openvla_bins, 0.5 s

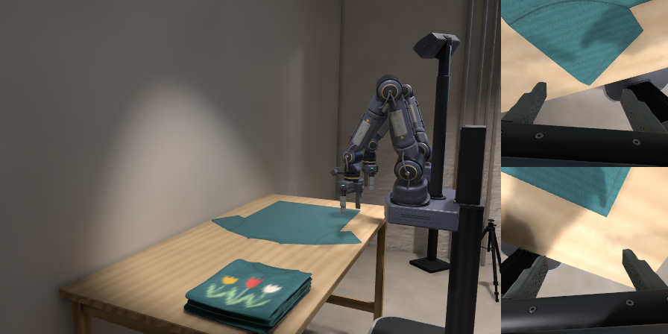R 627 103 2256, 1 99 15, 0 -15 99, 92. L 427 175 1809, 1 99 16, 76 -11 64, 92. Base. Camera 604, 0 -99 -16

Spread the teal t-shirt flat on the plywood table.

117 150 141 128 75 120 179 131 151 130 128 186 138 179 128 128 128
